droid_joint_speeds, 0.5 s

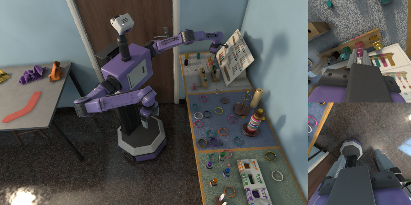R joints 146 55 55 105 -18 -119 82, 450 -270 313, 0 0 -100, 0 -100 0, 94. L joints 118 20 -59 73 69 -75 130, 413 660 97, 0 0 -100, -7 100 0, 19. Torso joints 707. Base. Camera 925 -753 1263, -43 48 -77, 80 59 -9

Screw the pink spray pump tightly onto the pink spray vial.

[0.00, 0.00, 0.00, 0.00, -0.01, 0.00, 0.00, 0.00, 0.14, 0.08, 0.14, 0.02, -0.29, 0.13, -2.17, 0.87, 0.002, 0.000, 0.000, 0.000]
